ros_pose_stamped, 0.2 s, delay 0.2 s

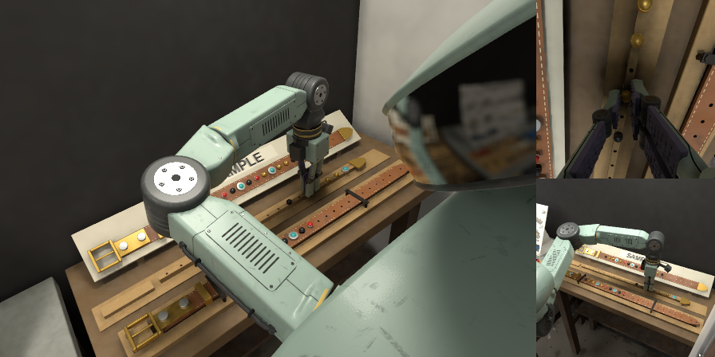R 661 -255 22, 0 0 -100, -99 -17 0, 11. Base. Camera 139 205 576, 67 -44 -60, -60 -80 -8
pose: {position: {x: 0.6614, y: -0.2552, z: 0.0219}, orientation: {x: 0.765, y: -0.644, z: 0.000, w: 0.001}}
gripper: {position: 0.0114}
base: {forward: 0.0000, left: 0.0000, turn_left: 0.000}

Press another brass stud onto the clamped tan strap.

pose: {position: {x: 0.6452, y: -0.2449, z: 0.0540}, orientation: {x: 0.765, y: -0.644, z: 0.000, w: 0.001}}
gripper: {position: 0.0003}
